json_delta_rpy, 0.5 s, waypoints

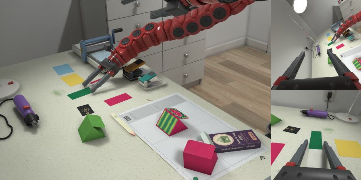R 733 -488 19, 88 6 -47, 7 -100 0, 56. L 766 -25 436, 23 -90 -37, -84 0 -54, 80. Camera 1177 622 637, -45 -75 -48, -85 53 -4

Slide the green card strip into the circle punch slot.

{"right": {"position": {"x": 11.4, "y": 0.5, "z": -1.2}, "rotation": {"roll": -0.1, "pitch": 0.0, "yaw": 0.0}}, "left": {"position": {"x": 0.3, "y": 0.0, "z": -0.3}}}
